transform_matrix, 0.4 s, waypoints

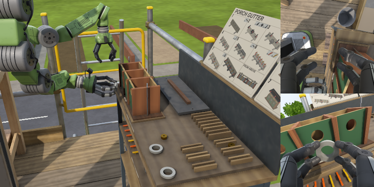R 479 8 109, 88 -44 -18, -47 -86 -19, 29, tips 19 -22 146, 18 24 146, -18 23 146, -18 -23 146. L 522 227 188, -1 -3 -100, 100 -10 -1, 46, tips 18 31 146, 18 -31 147, -18 -31 147, -18 31 147. Base. Camera 43 -1216 685, 39 82 -43, 90 -44 -2
right matrix: 0.076 -0.467 0.881 0.479 -0.256 -0.863 -0.435 0.008 0.964 -0.193 -0.185 0.109; gripper: 0.029; thumb: 0.019 -0.022 0.146; index: 0.018 0.024 0.146; middle: -0.018 0.023 0.146; ring: -0.018 -0.023 0.146
left matrix: 0.098 0.995 -0.012 0.522 0.995 -0.098 -0.025 0.227 -0.026 -0.010 -1.000 0.188; gripper: 0.046; thumb: 0.018 0.031 0.146; index: 0.018 -0.031 0.147; middle: -0.018 -0.031 0.147; ring: -0.018 0.031 0.147
base: 0.000 0.000 0.000

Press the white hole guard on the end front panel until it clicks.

right matrix: -0.059 -0.168 0.984 0.529 -0.014 -0.985 -0.169 0.109 0.998 -0.023 0.055 0.121; gripper: 0.015; thumb: 0.019 -0.009 0.142; index: 0.018 0.004 0.139; middle: -0.018 0.006 0.140; ring: -0.018 -0.004 0.139
left matrix: 0.197 0.980 0.000 0.558 0.980 -0.197 -0.007 0.129 -0.006 0.001 -1.000 0.198
